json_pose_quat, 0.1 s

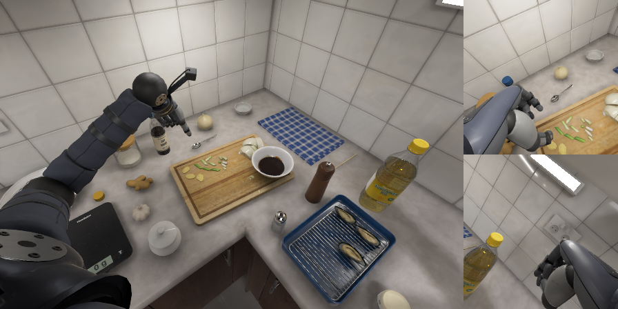R 586 -328 317, 40 -8 -91, 89 -20 40, 0, tips 21 44 80, 17 48 125, 6 44 74, -10 40 66, -22 39 60. L 551 398 212, 18 -30 -94, -59 -80 14, 25, tips 15 -19 125, 15 -74 126, 6 -43 74, -10 -40 66, -21 -39 60. Base. Head 25 46. Camera 123 34 651, 63 29 -72, 42 -91 0
{"right": {"position": [0.586, -0.328, 0.317], "rotation": [0.159, 0.762, 0.614, 0.131], "gripper": 0.000, "thumb": [0.021, 0.044, 0.080], "index": [0.017, 0.048, 0.125], "middle": [0.006, 0.044, 0.074], "ring": [-0.010, 0.040, 0.066], "little": [-0.022, 0.039, 0.060]}, "left": {"position": [0.551, 0.398, 0.212], "rotation": [0.119, 0.938, -0.296, 0.134], "gripper": 0.025, "thumb": [0.015, -0.019, 0.125], "index": [0.015, -0.074, 0.126], "middle": [0.006, -0.043, 0.074], "ring": [-0.010, -0.040, 0.066], "little": [-0.021, -0.039, 0.060]}, "base": [0.000, 0.000, 0.000], "head": [0.438, 0.802]}

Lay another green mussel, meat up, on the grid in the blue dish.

{"right": {"middle": [0.006, 0.044, 0.075], "ring": [-0.009, 0.040, 0.066]}, "left": {"position": [0.534, 0.447, 0.206], "rotation": [0.101, 0.962, -0.218, 0.132], "index": [0.015, -0.075, 0.126], "middle": [0.006, -0.044, 0.073]}, "head": [0.436, 0.802]}
